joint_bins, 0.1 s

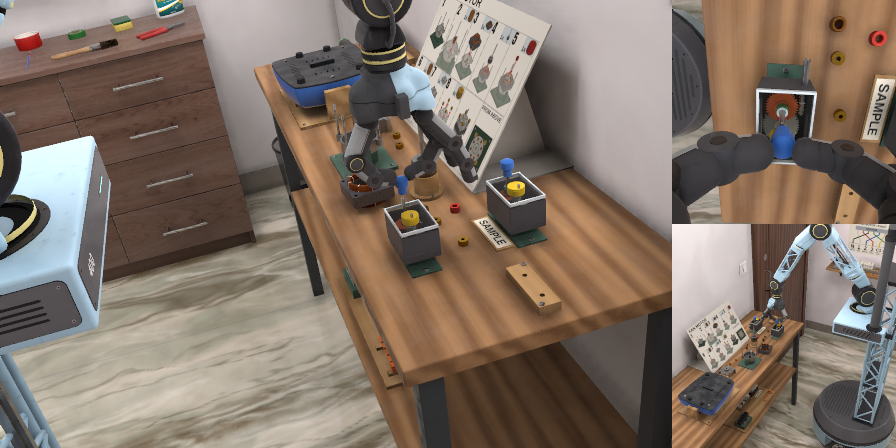R joints -32 32 -18 122 20 29 -2, 584 155 128, 1 0 -100, 100 1 1, 12, tips 0 -19 158, 30 95 177, 0 16 160, -30 95 176. Torso joints 566. Camera 345 -730 615, 12 85 -51, 96 -24 -16

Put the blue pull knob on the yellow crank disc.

128 128 128 128 128 128 128 0 128 128 128 128 128 128 128 128 128 128 128 128 128
